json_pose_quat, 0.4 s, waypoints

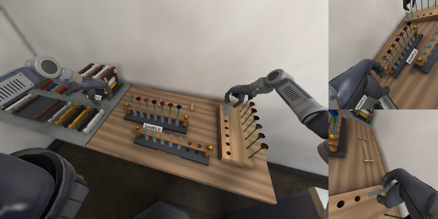R 701 -196 139, 0 0 -100, 65 76 0, 27, tips 15 26 124, 24 68 125, 6 67 125, -10 40 66, -21 39 59. L 450 410 228, 0 0 -100, -91 42 0, 32, tips 14 -23 124, 24 -70 125, 6 -70 125, -10 -40 66, -22 -39 59. Base. Camera 111 23 632, 66 19 -73, 27 -96 0
{"right": {"position": [0.701, -0.196, 0.139], "rotation": [0.001, 0.345, 0.938, -0.001], "gripper": 0.027, "thumb": [0.015, 0.026, 0.124], "index": [0.024, 0.068, 0.125], "middle": [0.006, 0.067, 0.125], "ring": [-0.010, 0.040, 0.066], "little": [-0.021, 0.039, 0.059]}, "left": {"position": [0.450, 0.410, 0.228], "rotation": [0.000, 0.536, -0.844, -0.001], "gripper": 0.032, "thumb": [0.014, -0.023, 0.124], "index": [0.024, -0.070, 0.125], "middle": [0.006, -0.070, 0.125], "ring": [-0.010, -0.040, 0.066], "little": [-0.022, -0.039, 0.059]}, "base": [0.000, 0.000, 0.000]}

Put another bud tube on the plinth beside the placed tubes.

{"right": {"position": [0.702, -0.198, 0.114], "rotation": [0.000, 0.342, 0.940, -0.001], "gripper": 0.025, "thumb": [0.015, 0.028, 0.124], "index": [0.024, 0.066, 0.125], "middle": [0.006, 0.065, 0.125], "little": [-0.022, 0.039, 0.059]}, "left": {"ring": [-0.010, -0.040, 0.065], "little": [-0.021, -0.039, 0.059]}}
